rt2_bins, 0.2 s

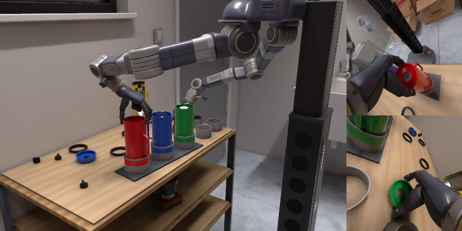R 552 -158 35, 0 0 -100, 43 90 0, 96, tips 15 -12 123, 23 104 125, 6 106 125, -10 40 66, -21 40 60. L 446 312 225, 0 -1 -100, 82 58 -1, 79, tips 18 1 125, 24 -93 125, 6 -93 125, -10 -43 56, -22 -42 51. Base. Camera -345 1141 615, 56 -77 -31, -81 -59 -1

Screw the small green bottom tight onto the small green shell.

0 128 128 128 128 128 128 16 128 136 129 128 122 129 128 124 128 128 128 128 128 128 128 128 128 131 128 128 128 85 128 152 137 129 114 130 128 116 131 128 128 128 128 128 128 128 128 128
